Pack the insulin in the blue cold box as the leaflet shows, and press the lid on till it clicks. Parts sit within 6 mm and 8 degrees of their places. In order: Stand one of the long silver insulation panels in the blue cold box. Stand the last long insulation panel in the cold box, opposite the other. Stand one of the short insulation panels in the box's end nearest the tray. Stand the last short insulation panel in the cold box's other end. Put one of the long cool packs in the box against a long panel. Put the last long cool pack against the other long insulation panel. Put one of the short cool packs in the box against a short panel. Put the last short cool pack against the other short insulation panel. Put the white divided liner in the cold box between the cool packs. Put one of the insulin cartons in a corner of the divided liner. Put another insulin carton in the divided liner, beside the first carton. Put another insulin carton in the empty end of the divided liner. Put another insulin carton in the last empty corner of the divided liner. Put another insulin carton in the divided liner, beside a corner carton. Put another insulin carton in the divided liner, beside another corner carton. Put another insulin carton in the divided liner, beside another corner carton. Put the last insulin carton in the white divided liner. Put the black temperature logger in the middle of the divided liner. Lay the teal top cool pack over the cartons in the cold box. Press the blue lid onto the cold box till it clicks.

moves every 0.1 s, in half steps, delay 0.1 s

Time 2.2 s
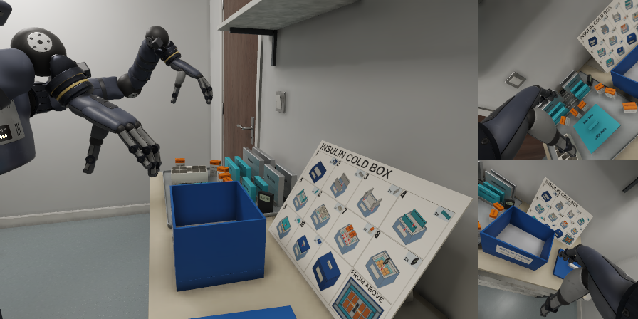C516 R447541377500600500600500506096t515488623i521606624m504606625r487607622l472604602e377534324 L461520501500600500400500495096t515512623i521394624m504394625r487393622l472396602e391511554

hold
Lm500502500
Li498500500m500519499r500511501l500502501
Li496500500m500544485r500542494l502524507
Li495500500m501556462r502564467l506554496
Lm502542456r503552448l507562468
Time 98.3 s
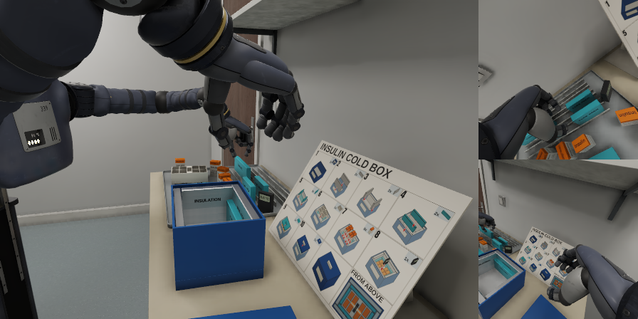C516 R502516339502588547585474546044t515517624i521576625m504576625r487576621l473579609e416514328 L503565501501600500403501475016t515475624i516431626m506456574r490460566l479461560e424527554

L510514605495498517500e468490526
L510516605495500517500
L511518603495500517500
L510526601495500517500
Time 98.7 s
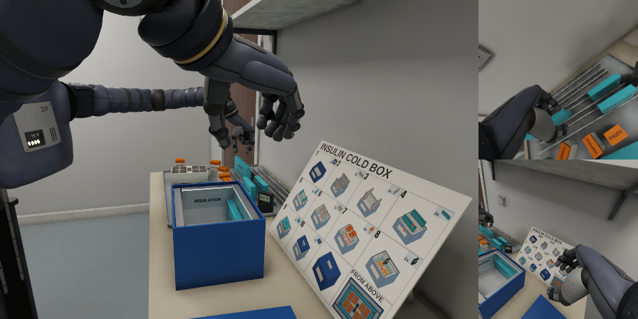C516 R502516339502588547585474546044t515517624i521576625m504576625r487576621l473579609e416514328 L505568524487599496404486474016t515475624i516431626m506456574r490460566l479461560e417526560

L509532598496500516500
L508538585497500514500
L506540567498500510500
L504536540500500506500
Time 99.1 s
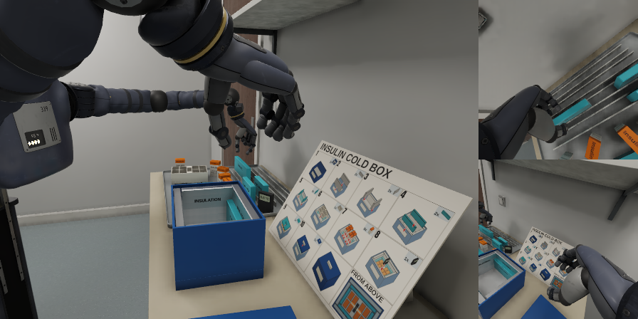C516 R502516339502588547585474546044t515517624i521576625m504576625r487576621l473579609e416514328 L507575546475596492407473475016t515475624i516431626m506456574r490460566l479461560e417527559

L502524516
L500512504
hold
hold
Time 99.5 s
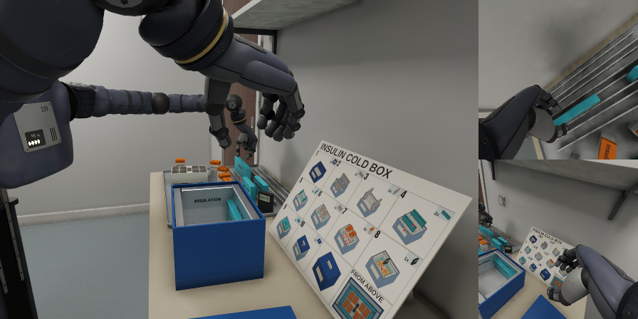C516 R503516339502588547585474546044t515517624i521576625m504576625r487576621l473579609e416514328 L507581551472596492408470475016t515475624i516431626m506456574r490460566l479461560e418529558

hold
L497518501
L496536500502498501500t500497500i500503500
L496540500t500495499i500505499m500500499r500500499l500500499
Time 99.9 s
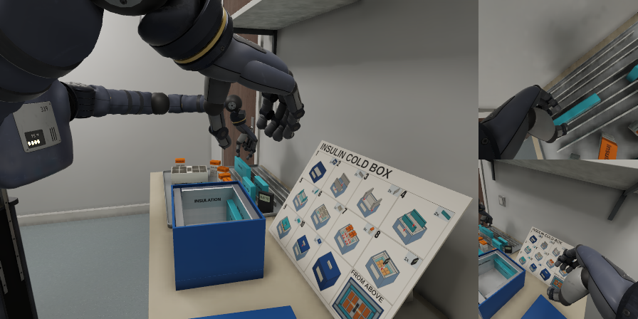C516 R502516339502588547585474546044t515517624i521576625m504576625r487576621l473579609e416514328 L507583551472596492408471475016t515475624i516431626m506456574r490460566l479461560e418530559

L498534499500500500500t500497500i500503500m499500500r500499500l500500499
L500520500t500496499i500505499m500500499r500500499e503498499
L500506500t500502500i500499500m500500501r500500501l500500501
Lt500501500
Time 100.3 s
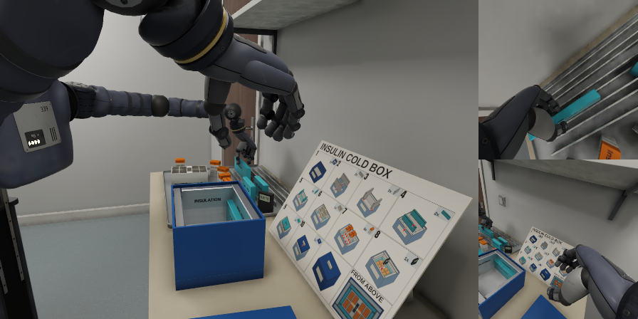C516 R503516339502588547585474546044t515517624i521576625m504576625r487576621l473579609e416514328 L506590551471595492408470475010t515471624i516435625m506456574r490460566l479461559e418531558

Lt500498501i500503501
Li500503500
Lt500496500i500505500
Lt500499500i500502500
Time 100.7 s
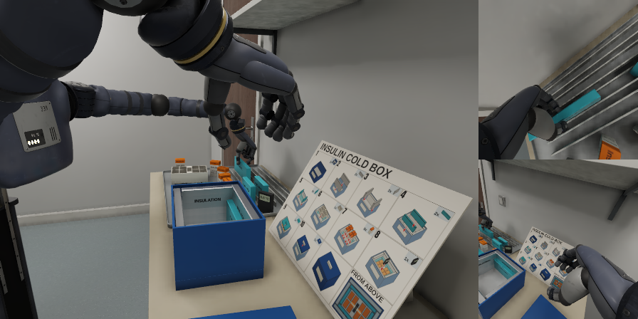C516 R502516339502588547585474546044t515517624i521576625m504576625r487576621l473579609e416514328 L506590551472596492408471474008t515470625i516437626m506456575r490460567l479461560e418531559

Lt500494498i500507498m500500499r500500499l500500499
Lt501488497i502512496m500500497r500500497l501500497
L498496499t501485495i502516494
L498476495m500500497r500500497
L497454486500502500500i502514495m500500497r500500497l501500497
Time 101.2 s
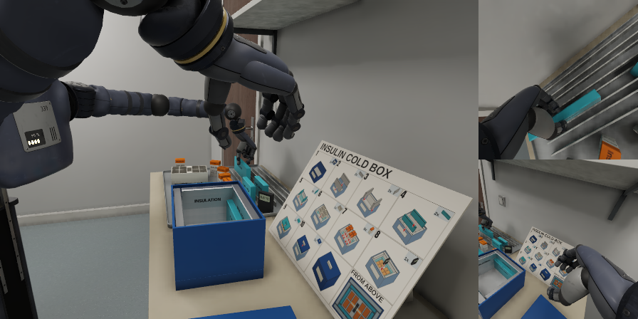C516 R503516339502588547585474546044t515517624i521576625m504576625r487576621l473579609e416514328 L506590551471596492408470474006t515469624i516439625m506456572r490460564l479461558e418531559

L495434468500504500500m500500497r500500497
L490426449500504500500m500500497r500500497
L487428430501506498500i503515495m500500497r500500497l500500498
L485436417501508498500
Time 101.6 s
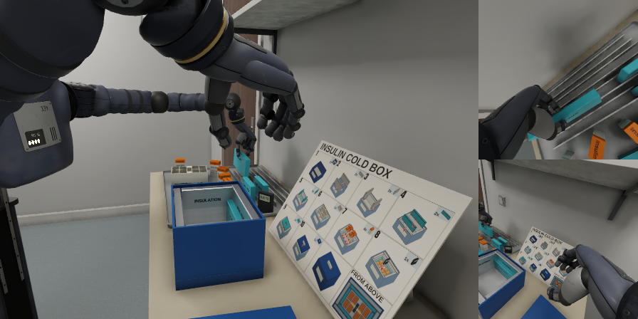C516 R503516339502588547585474546044t515517624i521576625m504576625r487576621l473579609e416514328 L505577545472596493407471477005t515468624i515439625m506456569r490460561l479461555e418527559

L484446408500510500500m500500497r500499497l500500498
L483452405500510500500
L482458403500510500500m500500497l500499499e518486486
L483460401499510497500e525484480
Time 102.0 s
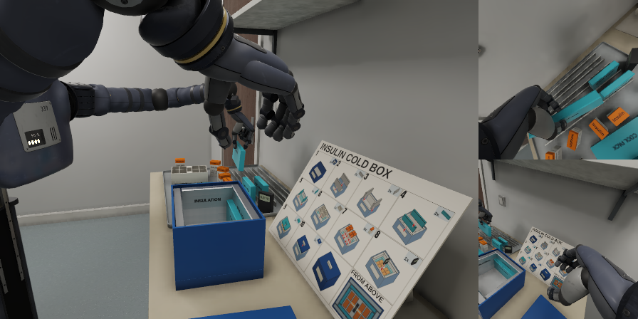C516 R503516339502588547585474546044t515517624i521576625m504576625r487576621l473579609e416514328 L501564523473596496405472484005t515467624i517439626m506456565r490460558l479461553e421524557

L482464398499510497500m500499498r499499499l500499499e529488475
L482468398500510500500
L482472398500510500500
L482472398498510499500m500500499r500499499l500499499
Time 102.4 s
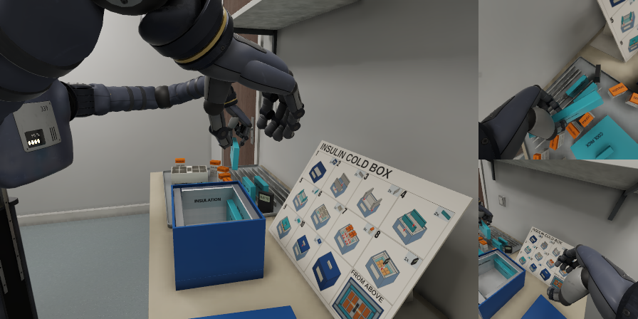C516 R502516339502588547585474546044t515517624i521576625m504576625r487576621l473579609e416514328 L498558503474596498404474490005t515467624i517439626m506455563r490459557l479460552e426522552

L482472398499510497500
L482474398501510498500e539484451
L481476396500510500500e542484443
L481478396498510499500e538484442
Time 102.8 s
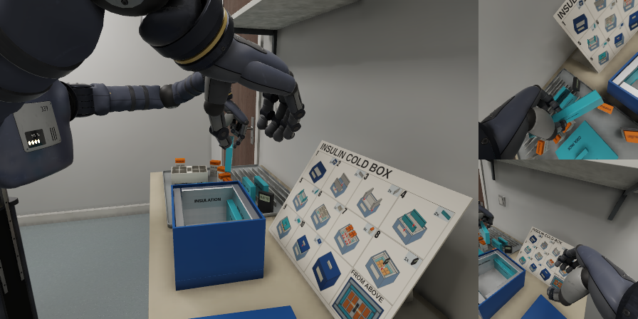C516 R503516339502588547585474546044t515517624i521576625m504576625r487576621l473579609e416514328 L494552481475597500403475497005t515467624i517439626m506455563r490458556l478459551e435520542

L481480396499510497500
L480480398499510497500
L483478397499510497500
L483482397500510500500
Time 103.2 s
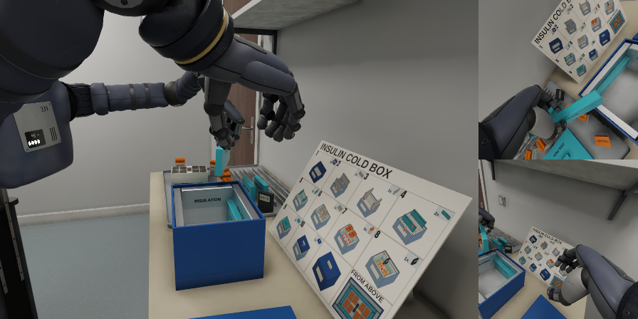C516 R503516339502588547585474546044t515517624i521576625m504576625r487576621l473579609e416514328 L490548457476597501403476505005t515467624i517439626m506455562r490458556l478459551e443517528

L481484396500510500500t502488497r500499500l500499500
L481488396499510497500e520486422
L481492396499510497500e515484418
L480498398499510497500e511490418
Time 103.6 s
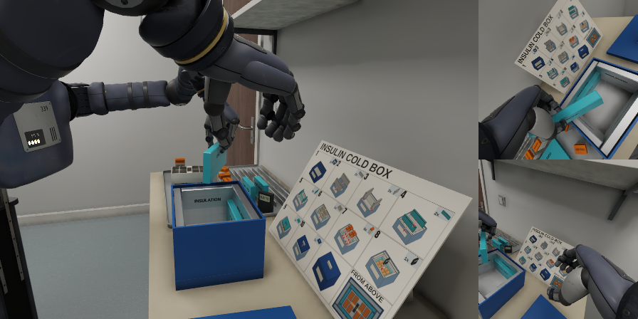C516 R503516339502588547585474546044t515517624i521576625m504576625r487576621l473579609e416514328 L486545431478597503404477514005t515468624i517439626m506455562r490457556l478458551e450513505

L481510411499510497500e507498428
L485520428499508497500
L492524456
L496520483
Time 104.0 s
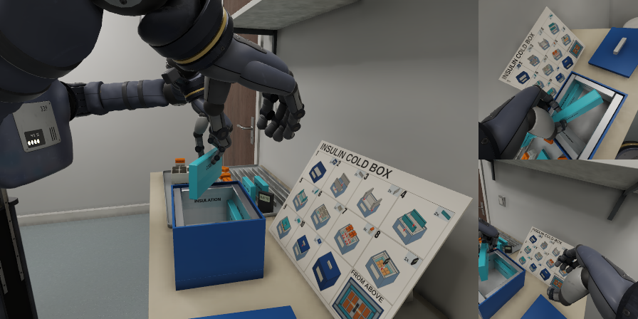C516 R502516339502588547585474546044t515517624i521576625m504576625r487576621l473579609e416514328 L483547414479598505404479520005t516468624i517439626m506455562r490457556l478458551e451513494

L499510497
hold
Lt502487496i501515495
hold
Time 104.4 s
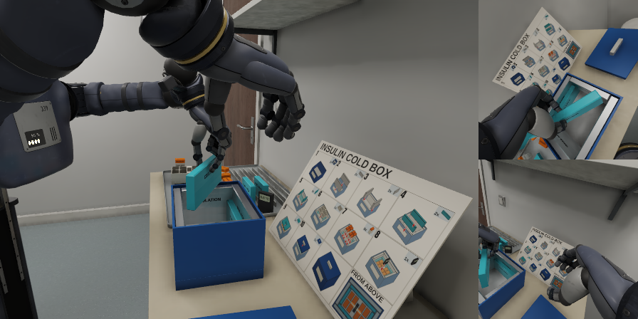C516 R503516339502588547585474546044t515517624i521576625m504576625r487576621l473579609e416514328 L482550412479598504404479520005t516468624i517439626m506455562r490457556l478458551e451515492

hold
hold
hold
hold
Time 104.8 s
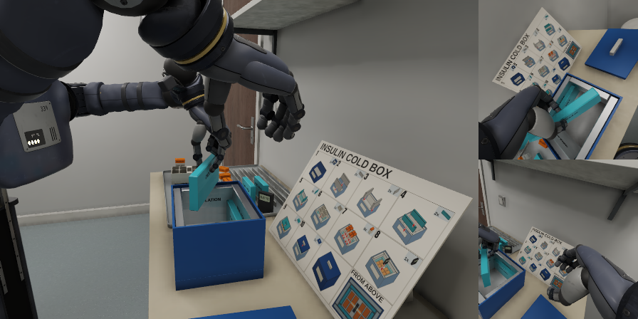C516 R503516339502588547585474546044t515517624i521576625m504576625r487576621l473579609e416514328 L482550412479598504404479520005t516468624i515439626m506455562r490457556l478458551e451515492

L499522502500506500500
L499548502500510500500
L499568502
L501576503499500502500
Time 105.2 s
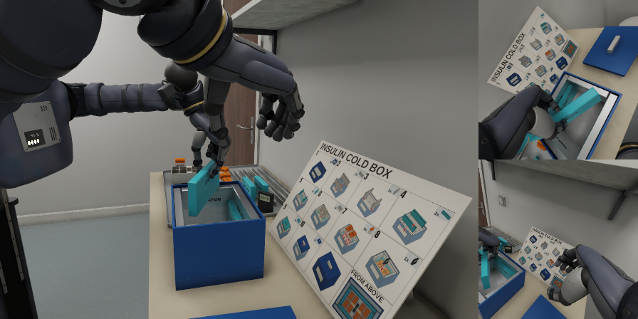C516 R502516339502588547585474546044t515517624i521576625m504576625r487576621l473579609e416514328 L482555412479598505405479524005t516468624i515439626m506455562r490457556l478458551e451518493

L496576500499490508500e499534502
L490566498499482513500e498530493
L486548497500474515500
L484534498500470517500
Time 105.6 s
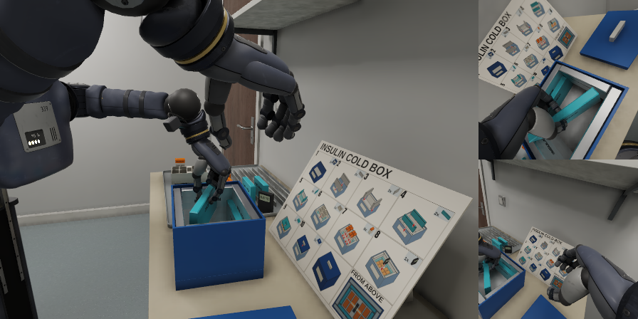C516 R503516339502588547585474546044t515517624i521576625m504576625r487576621l473579609e416514328 L481572412474596503405474518005t516467624i515439626m506455562r490457556l478458551e451527493

L484528498499468519500
L484526498501468520500
L483526500502472518500
L485526500500476515500
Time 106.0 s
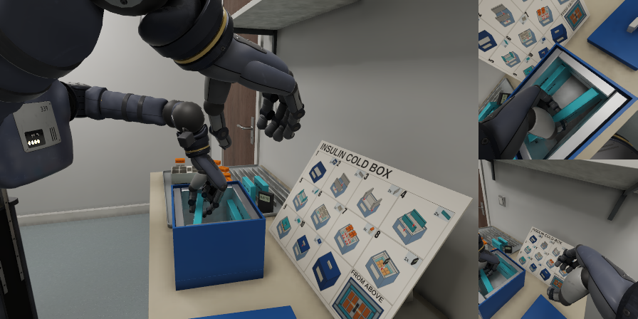C516 R503516339502588547585474546044t515517624i521576625m504576625r487576621l473579609e416514328 L477579411460592495408460495005t516468624i515439626m506455562r490457556l478458551e451532490

L491524501501484509500t500487496
L497520501
L498512499
hold
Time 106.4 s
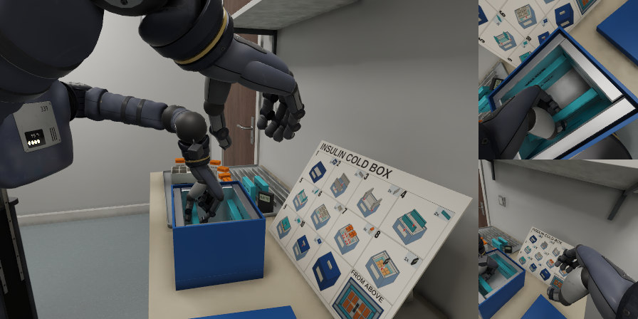C516 R503516339502588547585474546044t515517624i521576625m504576625r487576621l473579609e416514328 L475584411455589491413454484005t516467624i515439626m506455562r490457556l478458551e450535489

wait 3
L499500502t500491497i502512496
Lt500497499i501504499
L500500500t500501500i500499500
Lt500502500i500498500
Lt500502500i499497500
